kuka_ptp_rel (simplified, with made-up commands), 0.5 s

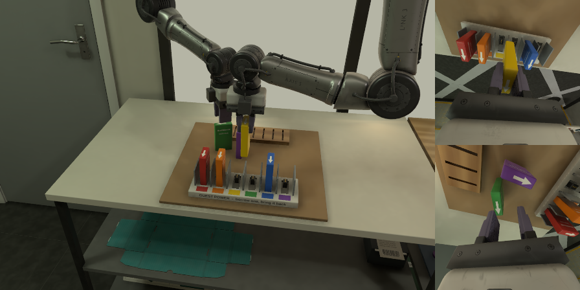R joints -12 43 -74 120 -1 -75 -64, 49 -168 152, 0 0 -100, 61 79 0, 37. L joints 5 14 -75 112 8 -100 -79, 155 -22 210, -1 0 -100, -41 91 1, 19. Torso joints 650. Base. Camera 887 405 692, -69 -49 -54, -57 82 -1

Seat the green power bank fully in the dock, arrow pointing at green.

R: PTP_REL {A1 -2.25, A2 0.36, A3 0.77, A4 -2.44, A5 -1.74, A6 3.21, A7 4.72}
L: PTP_REL {A1 0.46, A2 -2.28, A3 1.05, A4 -14.08, A5 -0.08, A6 11.67, A7 -2.25}
L: GRIP(0.0)
